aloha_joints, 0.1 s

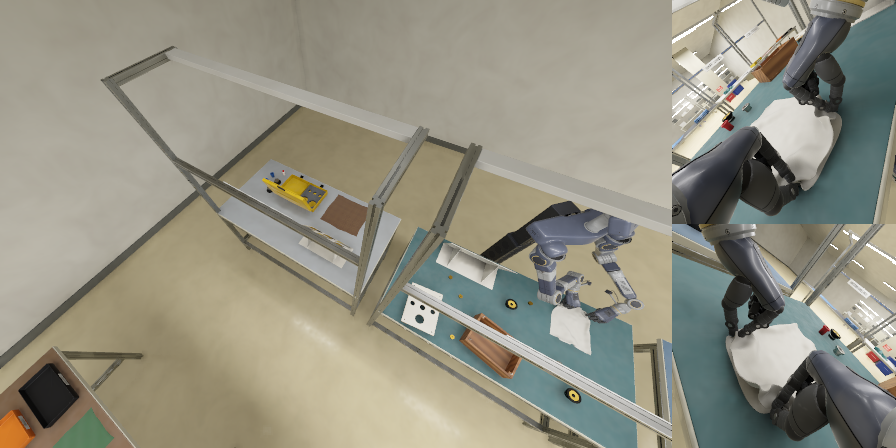R joints -26 44 -87 69 3 -97 115, 361 137 838, 16 -4 -99, 96 -22 17, 0, tips 15 25 123, 20 32 117, 6 45 63, -10 43 56, -22 42 51. L joints 66 42 -81 68 89 -74 -90, 451 223 839, 3 -16 -99, -16 97 -17, 2, tips 15 -24 124, 19 -37 120, 6 -45 63, -10 -43 56, -22 -42 51. Torso joints 671. Base. Camera 305 -1440 2501, -51 10 -86, 23 97 -3
[1.143, 0.726, -1.408, 1.185, 1.560, -1.288, -1.564, 0.02, 0.015, -0.024, 0.124, 0.019, -0.037, 0.120, 0.006, -0.045, 0.063, -0.010, -0.043, 0.056, -0.022, -0.042, 0.051, -0.455, 0.771, -1.520, 1.211, 0.049, -1.687, 2.002, 0.00, 0.015, 0.025, 0.123, 0.020, 0.032, 0.117, 0.006, 0.045, 0.063, -0.010, 0.043, 0.056, -0.022, 0.042, 0.051, 0.671, 0.000, 0.000, 0.000]

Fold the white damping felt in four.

[1.148, 0.727, -1.408, 1.196, 1.559, -1.293, -1.556, 0.00, 0.017, -0.042, 0.119, 0.021, -0.028, 0.115, 0.006, -0.045, 0.062, -0.011, -0.042, 0.056, -0.021, -0.042, 0.051, -0.457, 0.775, -1.519, 1.214, 0.049, -1.696, 1.998, 0.00, 0.017, 0.036, 0.120, 0.021, 0.029, 0.115, 0.006, 0.045, 0.063, -0.010, 0.042, 0.056, -0.021, 0.041, 0.051, 0.671, 0.000, 0.000, 0.000]
